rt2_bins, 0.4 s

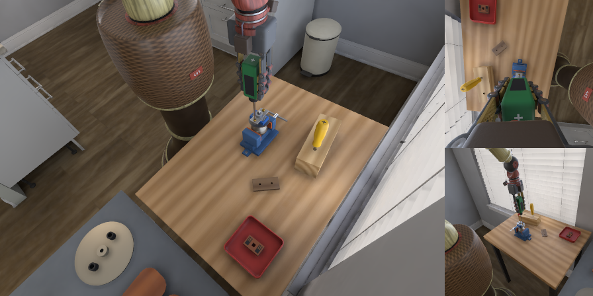R 512 -40 270, 1 -2 -100, -98 -21 -1, 41. Camera 840 -403 737, -46 31 -83, 71 70 -13

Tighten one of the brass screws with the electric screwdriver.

0 128 128 128 128 128 128 193
